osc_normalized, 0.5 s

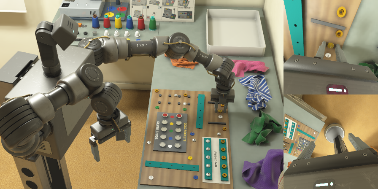R 372 -212 456, 0 0 -100, -50 -86 0, 110. L 601 531 21, 0 0 -100, 97 24 0, 32. Base. Camera 790 -994 1452, -28 70 -66, 94 35 -3

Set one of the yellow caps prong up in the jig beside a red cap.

[0.000, 0.000, 0.000, 0.000, 0.000, 0.000, -1.00, -0.011, -0.004, 0.110, 0.000, 0.000, 0.000, 0.71, 0.000, 0.000, 0.000]
